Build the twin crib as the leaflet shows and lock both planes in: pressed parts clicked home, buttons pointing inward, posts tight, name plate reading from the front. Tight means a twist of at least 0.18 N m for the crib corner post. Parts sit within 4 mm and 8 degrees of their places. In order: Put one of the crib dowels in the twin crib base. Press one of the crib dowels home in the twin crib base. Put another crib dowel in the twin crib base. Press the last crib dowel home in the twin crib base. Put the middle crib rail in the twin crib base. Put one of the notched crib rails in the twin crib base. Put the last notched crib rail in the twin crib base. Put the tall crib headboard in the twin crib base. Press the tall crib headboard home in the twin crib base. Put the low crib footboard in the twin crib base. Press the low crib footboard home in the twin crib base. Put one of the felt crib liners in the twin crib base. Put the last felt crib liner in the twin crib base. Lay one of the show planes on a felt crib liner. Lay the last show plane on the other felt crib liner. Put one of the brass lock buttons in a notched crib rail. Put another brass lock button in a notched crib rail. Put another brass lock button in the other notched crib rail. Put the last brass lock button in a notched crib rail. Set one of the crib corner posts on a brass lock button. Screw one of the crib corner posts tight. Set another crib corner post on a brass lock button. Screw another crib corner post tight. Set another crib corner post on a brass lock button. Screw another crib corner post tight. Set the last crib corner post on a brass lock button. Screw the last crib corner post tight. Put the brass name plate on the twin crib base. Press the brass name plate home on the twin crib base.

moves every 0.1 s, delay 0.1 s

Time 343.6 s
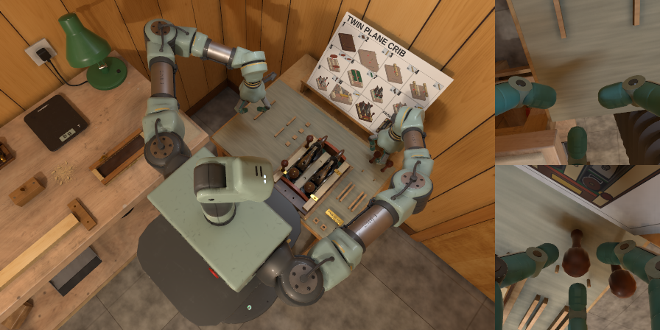C567 R621767373500600500571500430040t500472647i524514646m476514646e598688308 L502749412500600500591500459040t500528633i524486632m476486633e434675421

R499500498500500499500
hold
hold
hold
hold
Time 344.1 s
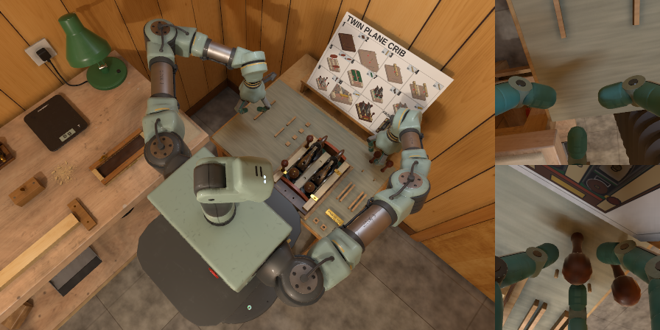C567 R621769373500600500571500430040t500472647i524514646m476514646e598689308 L502749412500600500591500459040t500528633i524486632m476486633e434675421

R499498497
hold
hold
R499498498
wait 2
Rt500508500i493497500m506496500
Rt500510500i490495500m509494500
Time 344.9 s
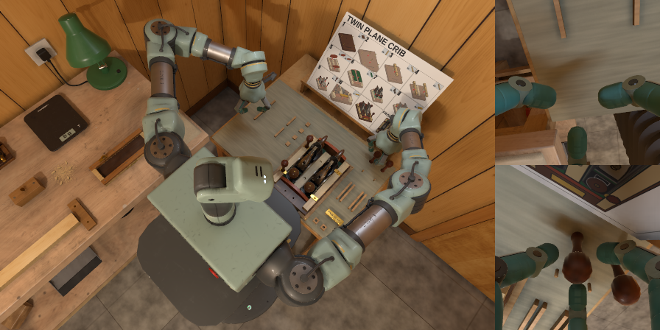C567 R621769373500600500571500430039t500473647i524514646m476514646e598689308 L502749412500600500591500459040t500528633i524486632m476486633e434675421

Rt500505500m509495500
Rt500505500i496497500m504498500
Rt500502499i499499499
Rt500505498i495497497m505498497
Rt500508497i490495495m509495495
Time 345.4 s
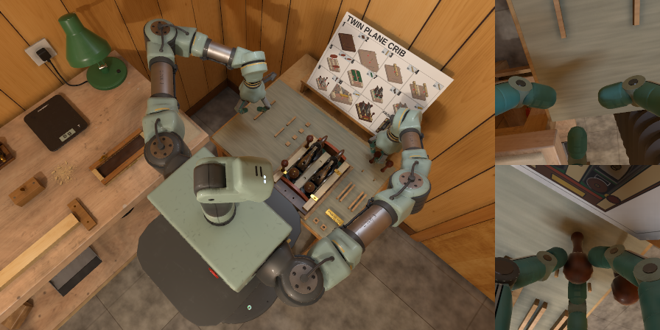C567 R621769373500600500571500430023t500481647i517510647m482510647e598689308 L502749412500600500591500459040t500528633i524486632m476486633e434675421

Rt500508496i489494494m511494494
R499493497
R499483497
R496469496500503500500t500507497i490495495
R489457494500507500500
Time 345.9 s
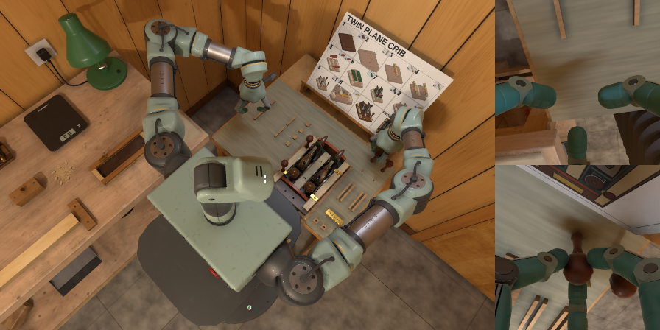C567 R621767372500600500571500430021t500482646i516509646m484510646e598687307 L502749412500600500591500459040t500528633i524486632m476486633e434675421

R477453489500516501500
R463457482500526501500
R451470477500535501500
R444483474499540500500
R442493473499542500500e509500482
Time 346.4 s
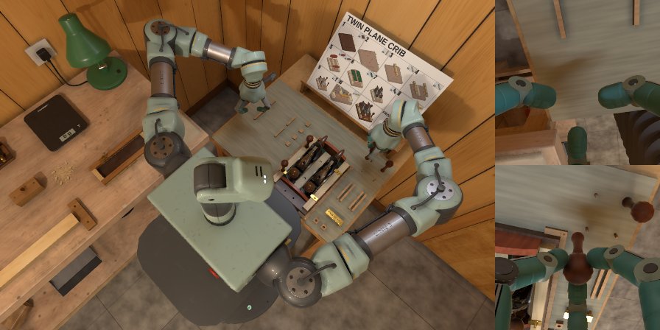C567 R606748366500600501542500409021t500482646i516509646m484510646e604673298 L502749412500600500591500459040t500528633i524486632m476486633e434675421

R443497474499542501500e506505489
R452501478500536501500e504508493
R465505484500526501500e501508499
R480506490500515500500i489496496m509495496e501509499
R491504495499507500500
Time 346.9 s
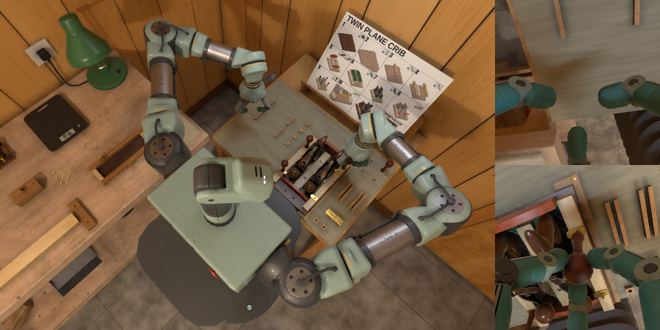C567 R585749357500600500489500401021t500482646i516509646m484510646e608674291 L502749412500600500591500459040t500528633i524486632m476486633e434675421

hold
hold
R500498498500500501500
hold
hold
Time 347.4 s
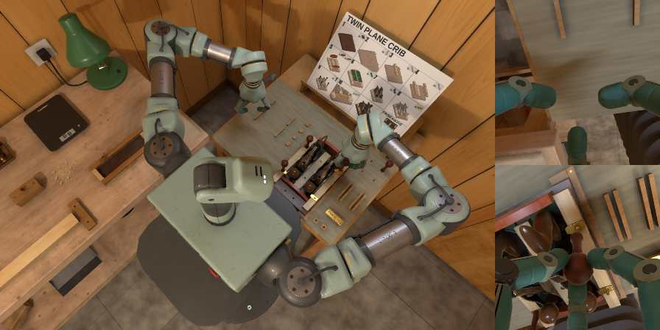C567 R583749356500600499485499401021t500482646i516510646m483510646e607675292 L502749412500600500591500459040t500528633i524486632m476486633e434675421

R500500499
R500502499
R500504499
R500505498
R500505498501500500500
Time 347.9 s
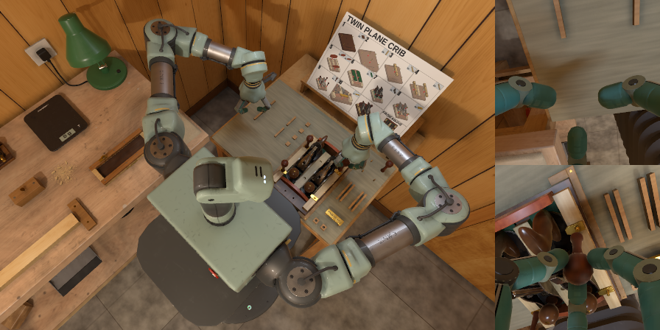C567 R583750356500600499485499401021t500482646i516510646m483510646e608675292 L502749412500600500591500459040t500528633i524486632m476486633e434675421

R500505498
R500504498
R500504499m511495495
R501504499
R500505499
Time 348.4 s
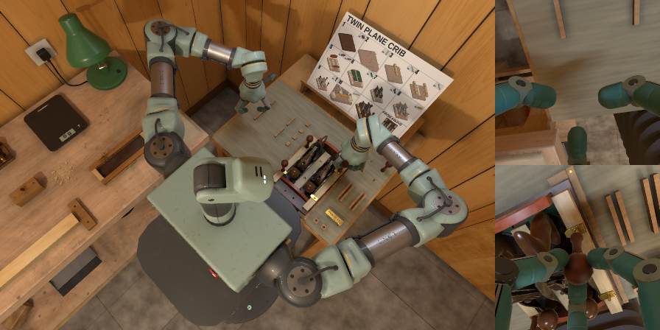C567 R584753356499600500485500401021t500482646i516510646m483510646e608677291 L502749412500600500591500459040t500528633i524486632m476486633e434675421

R500504498
hold
R500501498
R500501499
R500501499
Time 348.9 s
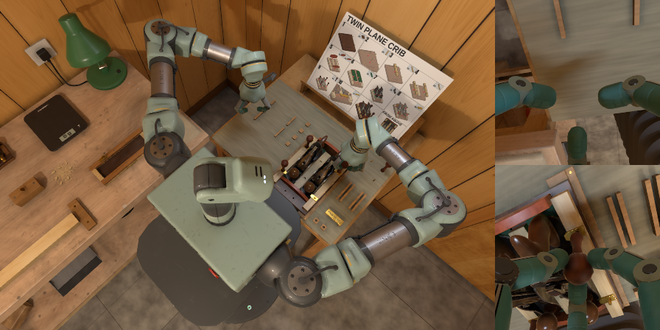C567 R584755356500600500485500401021t500482646i516510646m483510646e608679291 L502749412500600500591500459040t500528633i524486632m476486633e434675421

R499501499
hold
R499501498
R500501498
R500503498
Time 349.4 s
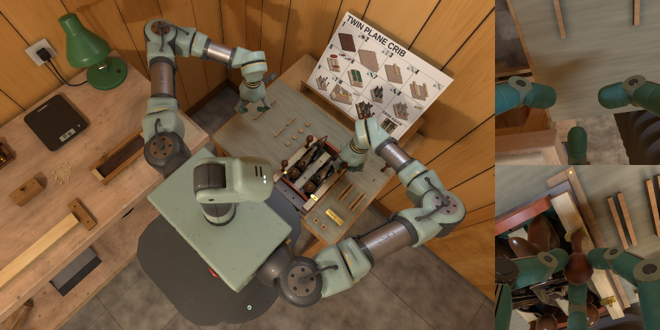C567 R584756356500600500485500401021t500482646i516510646m483510646e608679292 L502749412500600500591500459040t500528633i524486632m476486633e434675421

R500503499
hold
Ri489496495m511497495
R500498498
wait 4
Ri490496495m510496496
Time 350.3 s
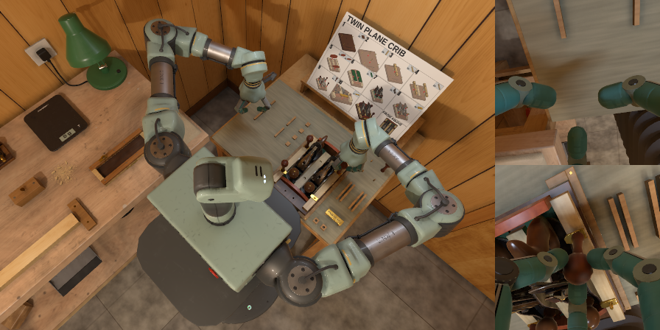C567 R584757356500600500485500401022t500481646i516510646m483510646e608680292 L502749412500600500591500459040t500528633i524486632m476486633e434675421

Rt500503499i495498498m505498498
Rt500499500i500500501m500501500
Rt500498500i501501500m499501500
Rt500497500i502501500m498501500
hold
Rt500499500
Rt500499500i502501500
hold
R499496498t500499500
R499492498500500499500
R499487498
R499484499
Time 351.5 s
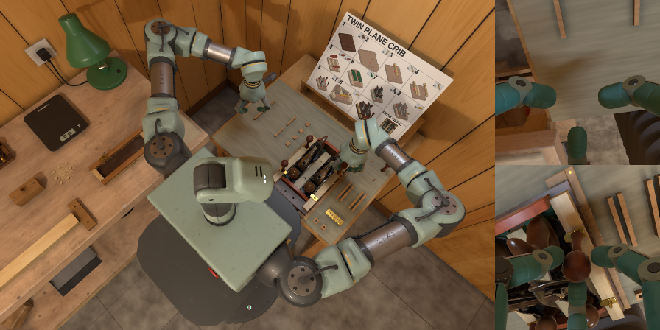C567 R584756356500600500485500401028t500478646i519511647m481511646e608679292 L502749412500600500591500459040t500528633i524486632m476486633e434675421

R499486499
hold
hold
hold
hold
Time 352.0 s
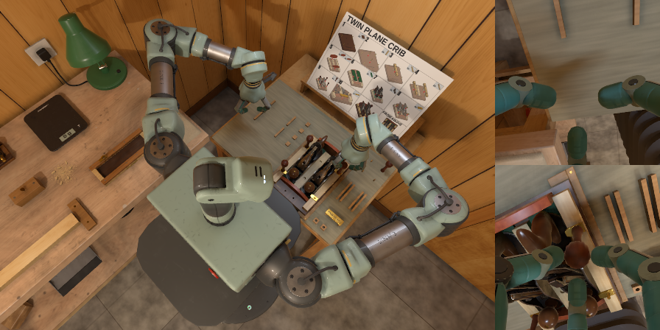C567 R583752356500600500485500401029t500478646i519511647m481511646e608676292 L502749412500600500591500459040t500528633i524486632m476486633e434675421

hold
R500499499
hold
R500500499
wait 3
R500498499500479500500t500504500i496498500m503498500
R500498499500457500500
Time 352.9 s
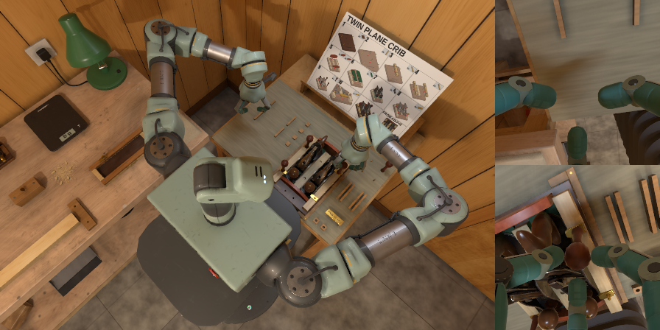C567 R584752356500600500486500401028t500478646i519511647m481511646e608676292 L502749412500600500591500459040t500528633i524486632m476486633e434675421

R500498499500441500500t500504500i496497500m503498500
R500499498501439500500t500505500i496497500m504498500
R500499498501439500500i496498500
R500499498500439500500t500504500m504498500
R500498499500439500500t500502499i497498498m503499499
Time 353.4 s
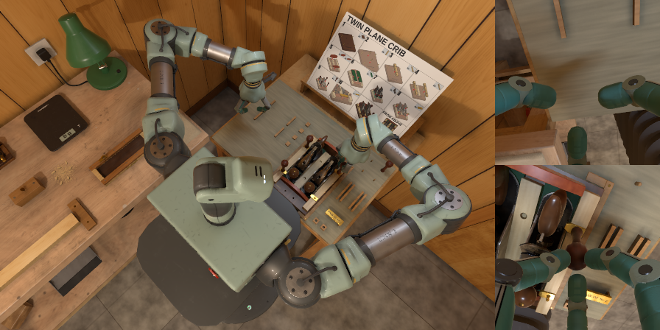C567 R584752356500600501569500428015t500485646i513508647m486508646e607672292 L502749412500600500591500459040t500528633i524486632m476486633e434675421

R499499499500439500500t500505498i493496496m507496497
R499498499500439500500t500501499i498499499m501499499
R500498499500438500500t500503499i496498498m504498498
R500499498500438500500t500505498i494496497m506497497
R500499498500439500500t500506497i493496496m507496496
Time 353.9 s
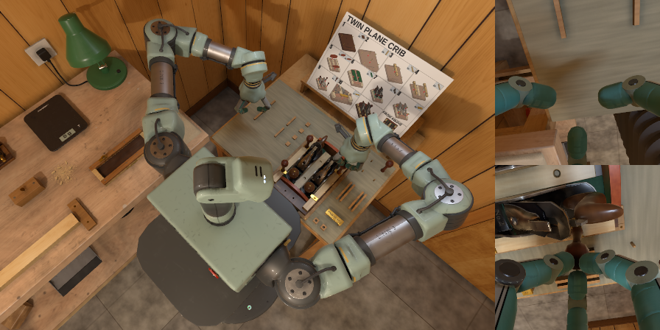C567 R584752356500600500600500507007t500488645i509505644m490506645e606668294 L502749412500600500591500459040t500528633i524486632m476486633e434675421

R499499498500439500500
R500499499500439500500t500495503i506504504m495503504
R500499499500439500500m495503504
R500498499500442500500
R500498498500460500500
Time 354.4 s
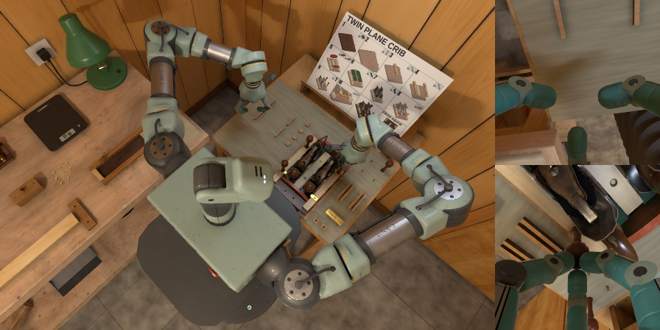C567 R584752356500600500542500591009t500487646i511506646m489506646e605664295 L502749412500600500591500459040t500528633i524486632m476486633e434675421

R500499498500481500500
hold
hold
R500504499
R499508499500504500500
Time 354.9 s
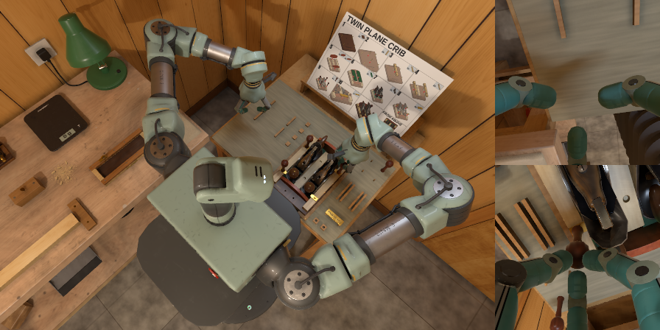C567 R584752356500600500517500598011t500486647i512507647m488507647e604663295 L502749412500600500591500459040t500528633i524486632m476486633e434675421

R499507499500522500500
R500505498500543500500
R500505498500557500500
R500504498500562500500t500499500
R500504498500562500500
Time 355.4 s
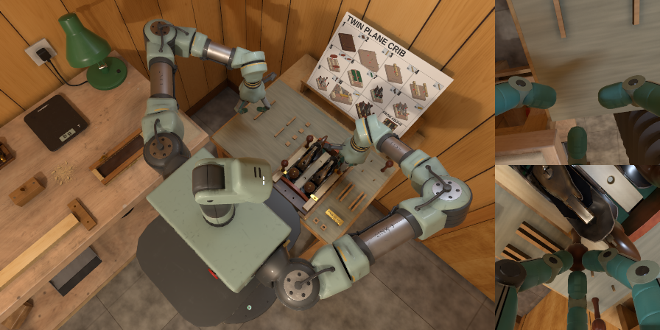C567 R584753356500600500564500577011t500487646i512507646m488507647e605666295 L502749412500600500591500459040t500528633i524486632m476486633e434675421

R500504498500563500500
R499504498500563500500
R499504499500563500500t500499501m499501500
R500504499500562500500i501500501
R500504499500562500500
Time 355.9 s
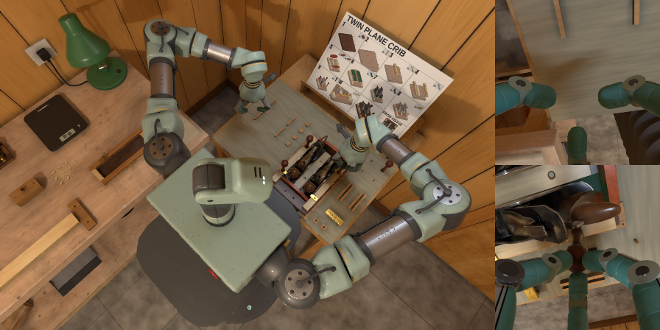C567 R584753356500600500600500499012t500486646i512507646m488508647e606669294 L502749412500600500591500459040t500528633i524486632m476486633e434675421

R500503498500563500500m500499500
R500503498500563500500t500501500m500497500
R500502498500563500500
R499502498500563500500t500502500m501496500
R499502498500563500500i499500499m501495499
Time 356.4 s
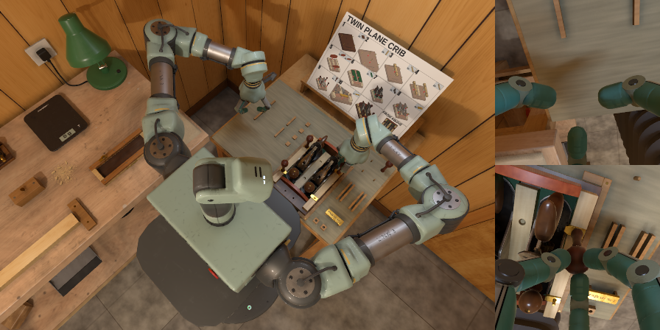C567 R584753357500600500546500411015t500484647i513507647m487510647e607674293 L502749412500600500591500459040t500528633i524486632m476486633e434675421

R499502498500563500500t500502499
R500502498500562500500t500503499i498501499m502494499
R500502498500562500500i497500499
R500502498500563500500m502494499
R500502498500563500500t500503499i496500499m503493498
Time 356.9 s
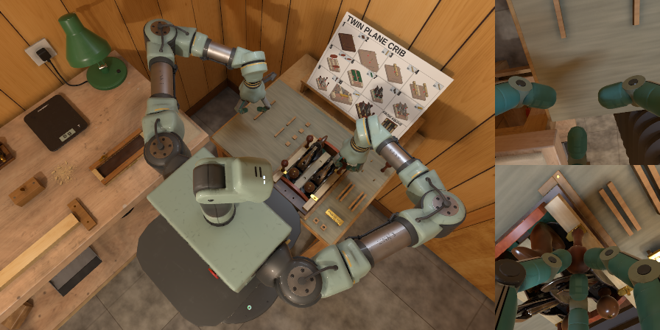C567 R584754356500600500452500412015t500485647i514507647m486509647e608679292 L502749412500600500591500459040t500528633i524486632m476486633e434675421

R500502499500563500500
R499502499500563500500
R500502499500563500500t500503498m504493497
R500502499500563500500i495500498m504492497
R500502499500562500500
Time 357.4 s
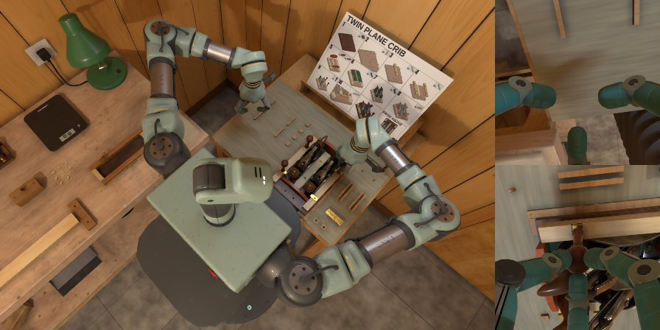C567 R584754356500600501400500492015t500485647i514507647m487508647e608686290 L502749412500600500591500459040t500528633i524486632m476486633e434675421

R500502499500562500500t500504498i494500498m504492497
R500501499500563500500
R500501499500563500500m505492497
R500501499500563500500t500505498i494500498
R500502499500559500500i493499498
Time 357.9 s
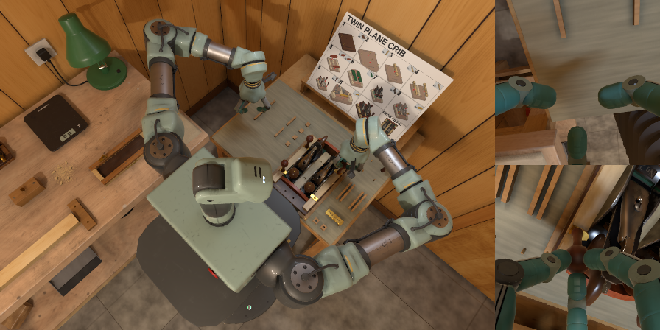C567 R583754356500600501438500578015t500485647i513507647m486507647e608693290 L502749412500600500591500459040t500528633i524486632m476486633e434675421

R501501499500541500500m506493496
R501501498500520500500t500506498
hold
Rt500507498
hold
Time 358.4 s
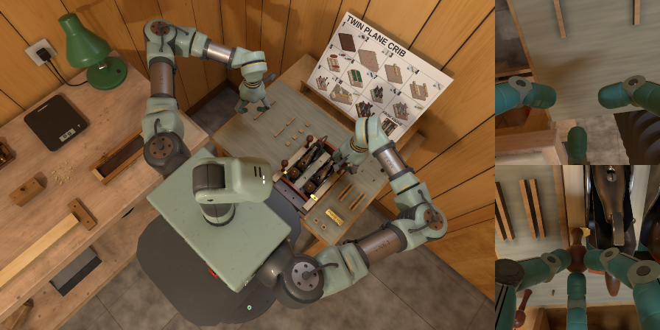C567 R583754356500600501479500598014t500485647i513508647m487507647e607697289 L502749412500600500591500459040t500528633i524486632m476486633e434675421

Ri493498498m507493497
R500498499t500507497m507494496
R500495499500497500500
R500494499500479500500t500507497i493497497
R500496498500458500500
R500498498500443500500t500501499m505498498
R500499498500439500500t500497501i498496498m499503501
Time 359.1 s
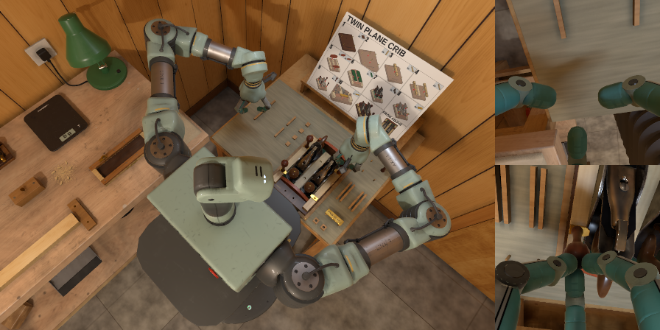C567 R583752357500600500448500586004t500491645i509508646m492502644e607694290 L502749412500600500591500459040t500528633i524486632m476486633e434675421

R501499498500438500500t500496501m497504502
R501499498500438500500t500496502i500496499m496504503
R501499499500438500500i501498499m497503502
R500499499500439500500i502499500
R500499499500439500500i503500501
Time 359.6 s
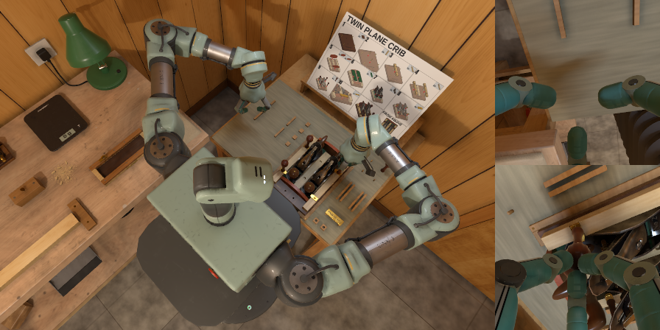C567 R584752356500600500400500504008t500486647i508505644m489506647e608687290 L502749412500600500591500459040t500528633i524486632m476486633e434675421

R499499499500438500500i503500501
R499498499501438500500i503501502
R500499498501438500500i503502502
R500499498500438500500
R500499498500438500500
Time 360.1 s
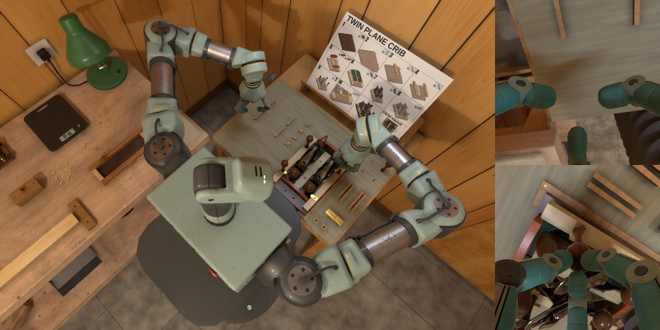C567 R584752356500600500441501419011t500486647i512506647m488507647e608680291 L502749412500600500591500459040t500528633i524486632m476486633e434675421

R499498499500438500500i500501500
R500498499500439500500
R500498499500439500500
R500499498500438500500
R500499498500438500500
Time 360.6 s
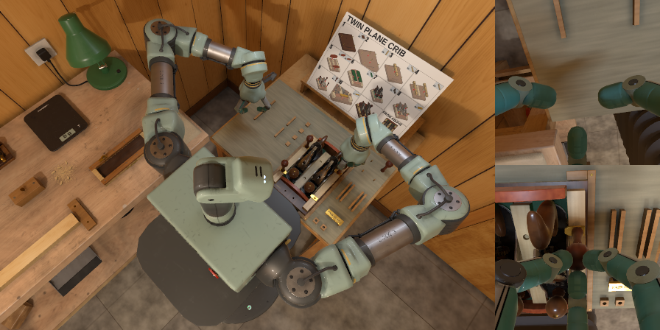C567 R584752357500600500534500406012t500486647i512507647m488507647e607674292 L502749412500600500591500459040t500528633i524486632m476486633e434675421

R500499498500438500500
R500498499500438500500
R500499499500438500500
R499499499500438500500
R500499499500439501500
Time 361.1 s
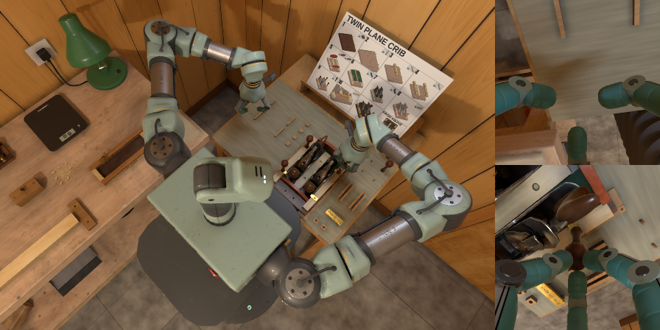C567 R584752357501600500597499477012t500486647i512507647m488507647e606669294 L502749412500600500591500459040t500528633i524486632m476486633e434675421

R500499498500439501500
R500498498500438500500
R499498498500438500500
R499499499500438500500
R500499499500438500500
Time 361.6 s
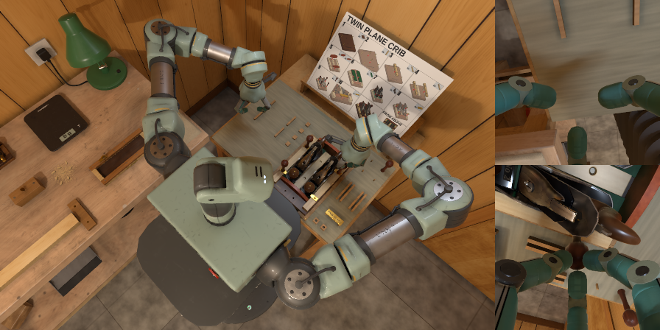C567 R584752356500600500574500568012t500486647i512507647m488507647e605666295 L502749412500600500591500459040t500528633i524486632m476486633e434675421

R500500499501442500500
R500503498500460500500
R500507498500484500500
R500506498500517500500
R500504498500542500500
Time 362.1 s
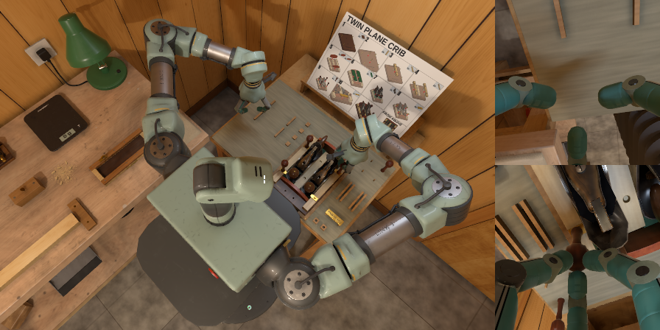C567 R584753357500600500520500598011t500487646i512507647m488507647e604664296 L502749412500600500591500459040t500528633i524486632m476486633e434675421

R500504498500558500500t500499500
R500504499500563500500m499500500
R500504499500563500500
R500504498500563501500t500499501
R500504498500563500500
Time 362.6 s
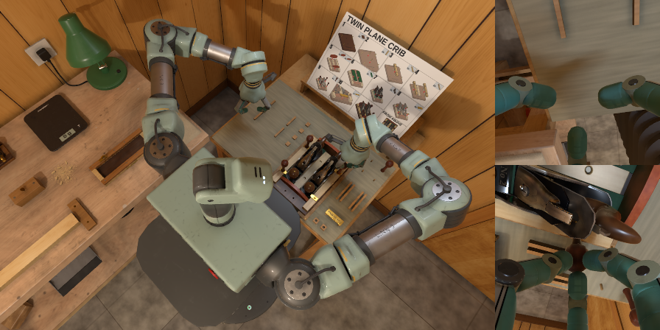C567 R584753357500600500588500547012t500486646i512507647m488507646e605667295 L502749412500600500591500459040t500528633i524486632m476486633e434675421

R500503498500564500500i500499500
R500503499500564500500
R500504499500563500500
R500504499500563500500
R500503498500563500500t500499501
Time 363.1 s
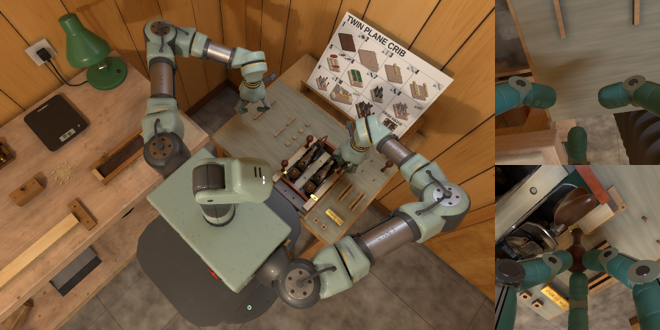C567 R584753357500600500588500452013t500486646i512507647m488509646e606671294 L502749412500600500591500459040t500528633i524486632m476486633e434675421

R500503498500563500500m500497500
R500503498500563500500
R499503498500564500500m500496500e502519498
R499502498500564500500t500501500
R499502498500563500500i499501500m501495500
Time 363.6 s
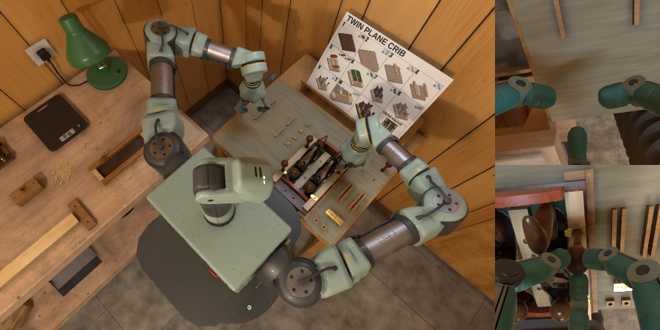C567 R584754356500600500509500400015t500484647i513506647m487509647e607676292 L502749412500600500591500459040t500528633i524486632m476486633e434675421

R500502499500563500500t500502499i498501500
R500502499500563500500m503495499
R500502498500564500500i497501500
R500502498500563500500t500502499
R500502499500563500500t500503499i496501499m503495498
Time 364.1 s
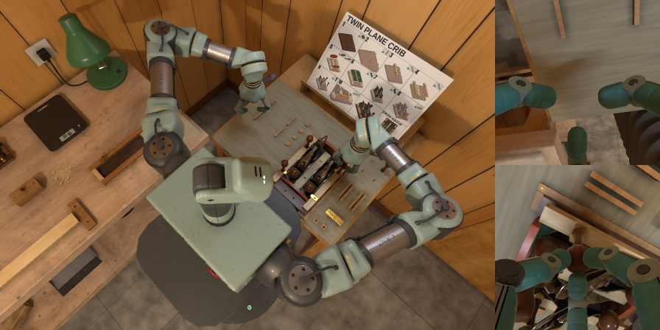C567 R584754356500600501422500437015t500485647i514506647m486508648e608683291 L502749412500600500591500459040t500528633i524486632m476486633e434675421

R500502499499563500500i496502499m504495498
R500502499499564500500i495502499
R500502499500564500500t500504499m504495498
R500502499500563500500t500504498m505495497
R500502498500563500500i494501499
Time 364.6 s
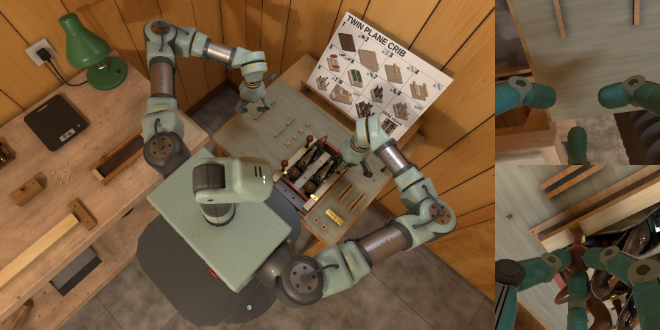C567 R584754356500600500405500530015t500485647i514507647m486507648e608689290 L502749412500600500591500459040t500528633i524486632m476486633e434675421

R500502499500563500500
R500502499500564500500t500504498i493501498m505495497
R500502499500560500500t500505498
R500502499500542500500m506495497
hold
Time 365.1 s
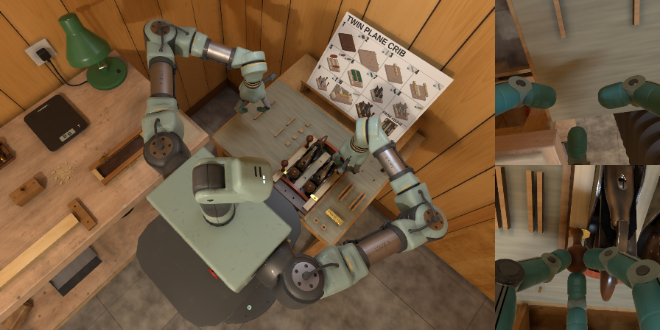C567 R583754356500600500469499595014t500485647i513507647m486507647e607697289 L502749412500600500591500459040t500528633i524486632m476486633e434675421

Ri493501498
Rm507495496
Rt500506497i493501497
R501501499
R501498499t500507497i492500497
R500494499500498500500m508495496
R500494499500479500500
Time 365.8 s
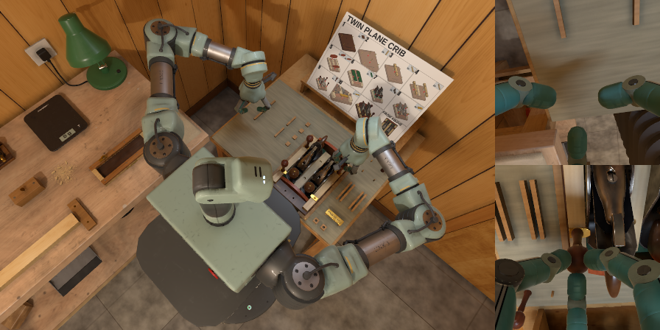C567 R583754356500600500478500598014t500485647i513508647m486507647e607698289 L502749412500600500591500459040t500528633i524486632m476486633e434675421

R500496498500458500500
R500498498500444500500t500498502m504499498
R500498498500440499500t500496502i498498499m501501500
R500499498500438500500t500496502m497503502
R500499498500438500500t500497501i501498500m495503503
